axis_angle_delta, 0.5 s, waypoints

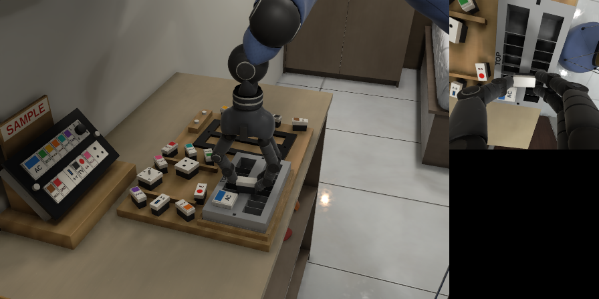R 694 62 103, -1 0 -100, -100 3 1, 40, tips 0 -32 176, 15 30 178, -15 30 178. Base. Camera 587 876 697, 16 -83 -54, -98 -18 -1

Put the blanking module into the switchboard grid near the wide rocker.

position: -2.9 1.9 0.8; rotation: -0.01 -0.05 -1.00 7.0; gripper: 2.5; thumb: 0.0 0.8 -0.2; index: 0.0 -0.7 -0.1; middle: 0.0 -0.6 -0.1
base: 0.0 0.0 0.0
